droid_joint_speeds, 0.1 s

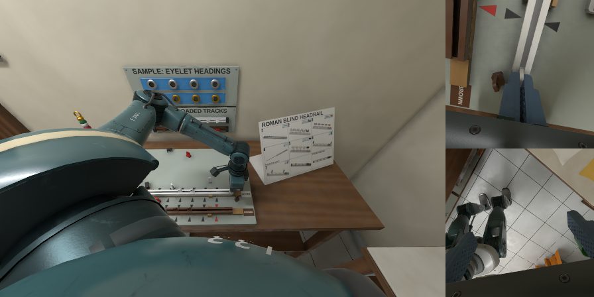R joints 168 73 -124 120 -50 116 -131, 267 -329 491, 0 0 -100, 0 -100 0, 110. L joints 80 51 -112 109 74 -68 13, 383 240 66, -5 5 -100, 76 65 0, 3. Torso joints 481. Base. Head 40 43. Camera 93 53 614, 56 47 -68, 64 -77 0

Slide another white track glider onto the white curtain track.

[0.00, 0.00, 0.00, 0.00, 0.00, 0.00, 0.00, 0.00, -0.03, 0.44, -0.05, 0.31, -0.19, 0.15, -0.08, 1.00, 0.000, 0.000, 0.000, 0.00, 0.00, 0.00]
